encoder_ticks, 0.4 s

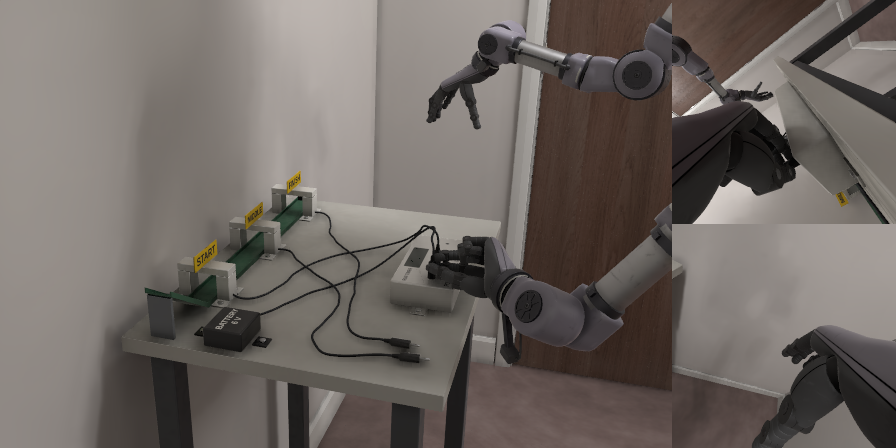R joints 17 -8 85 -8 -65 1, 584 -216 133, 0 0 -100, 100 0 0, 96, tips 15 -12 123, 26 105 124, 5 106 125, -16 106 122, -40 102 103. L joints -29 24 61 -20 67 -58, 296 392 64, 99 10 -4, -10 99 -2, 4, tips 14 -37 124, 21 -58 126, 5 -55 125, -12 -43 56, -28 -40 51. Torso joints 636. Base. Camera -185 1342 556, 54 -76 -37, -81 -58 0
2246,1959,3012,1955,1306,2057,96,15,-12,123,26,105,124,5,106,125,-16,106,122,-40,102,103,1722,2316,2747,1819,2807,1387,4,14,-37,124,21,-58,126,5,-55,125,-12,-43,56,-28,-40,51,636,0,0,2048

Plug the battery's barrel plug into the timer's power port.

2245,1959,3014,1956,1305,2057,96,15,-12,123,26,105,124,5,106,125,-16,106,122,-40,102,103,1728,2313,2730,1816,2813,1385,0,18,-64,111,20,-41,119,5,-42,118,-12,-43,56,-28,-41,51,636,0,0,2048
